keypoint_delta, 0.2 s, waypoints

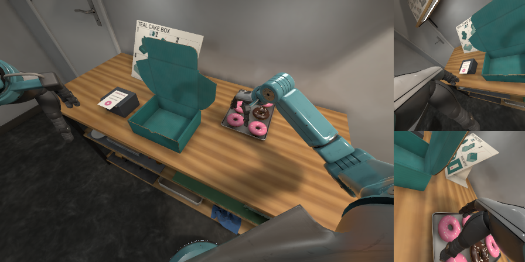R 179 463 467, 0 100 -1, -33 1 94, 94, tips 15 -8 124, 21 101 125, 4 101 125. L -294 262 253, 0 100 0, 37 0 -93, 96, tips 15 12 123, 21 -106 124, 4 -106 125. Base. Camera 537, 0 77 63, 100 0 0

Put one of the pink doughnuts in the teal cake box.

R499519516498502506501500498t500500500i500500500m500500500 L494501499498500499498500499
